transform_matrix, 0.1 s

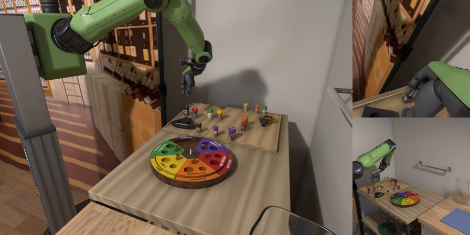R 458 -341 161, -4 8 -100, 44 90 5, 26, tips 15 26 125, 24 68 126, 7 67 125, -10 40 66. Base. Camera -220 -1042 444, 61 70 -38, 75 -66 -2
matrix: -0.899 0.436 -0.044 0.458 0.432 0.899 0.077 -0.341 0.073 0.050 -0.996 0.161; gripper: 0.026; thumb: 0.015 0.026 0.125; index: 0.024 0.068 0.126; middle: 0.007 0.067 0.125; ring: -0.010 0.040 0.066
base: 0.000 0.000 0.000

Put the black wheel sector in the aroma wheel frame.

matrix: -0.899 0.435 -0.044 0.458 0.431 0.899 0.077 -0.341 0.073 0.050 -0.996 0.132; gripper: 0.027; index: 0.024 0.068 0.125; ring: -0.010 0.040 0.065
